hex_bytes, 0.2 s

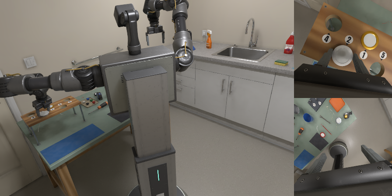R 33 355 1542, 0 100 0, 96 0 27, 110. L -789 674 1182, -34 91 22, 56 0 83, 63. Base. Camera 870, -5 47 88, 100 10 0

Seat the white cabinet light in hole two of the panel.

8008008008008008000007FB8028267EF7D17F885D800800800
